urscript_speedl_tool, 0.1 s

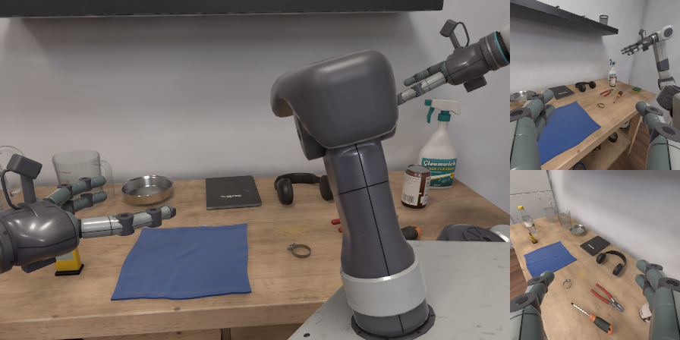R 289 136 758, -67 51 54, 58 -8 81, 119, tips 0 -68 146, 12 67 147, -12 67 147. L -171 216 455, 57 10 81, 82 -1 -57, 119, tips 0 69 146, 12 -67 147, -12 -67 147. Camera 1363, -1 36 93, 100 2 0

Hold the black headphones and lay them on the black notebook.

speedl(in_tool([-0.034, 0.047, 0.127, -0.25, -0.12, 0.20]), a=5) # right
rq_move(50) # right
set_thumb([0.000, 0.034, -0.006]) # right
set_index([0.000, -0.038, -0.008]) # right
set_middle([0.000, -0.038, -0.008]) # right
speedl(in_tool([0.008, -0.049, 0.027, 0.17, -0.29, -0.04]), a=5) # left
rq_move(51) # left
set_thumb([0.000, -0.024, 0.002]) # left
set_index([0.000, 0.046, 0.002]) # left
set_middle([0.000, 0.046, 0.002]) # left
